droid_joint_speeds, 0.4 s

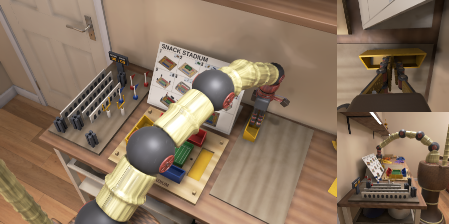R joints 14 51 19 52 0 58 -107, 786 -183 59, 0 0 -100, 100 6 0, 3. Torso joints 280. Base. Camera -99 -283 1085, 55 34 -76, 51 -86 -1

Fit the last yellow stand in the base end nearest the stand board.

[0.00, -0.04, 0.00, 0.02, 0.00, 0.02, 0.02, 1.00, 0.000, 0.000, 0.000, 0.000]
